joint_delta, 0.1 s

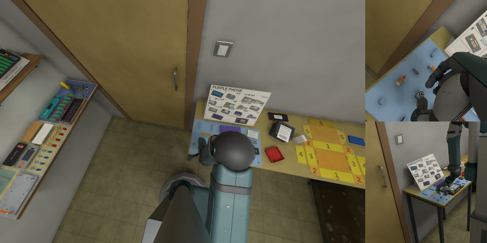R joints -94 59 123 -39 0, 13 446 39, 0 0 -100, -7 100 0, 11, tips 17 28 106, 18 65 107, 7 44 74. Torso joints 802. Base. Head 100 66. Camera -73 232 908, -7 40 -91, 98 18 0

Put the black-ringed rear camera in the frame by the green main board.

R502500500500499501t500499500i500499500m500500500 B470500499 E499500
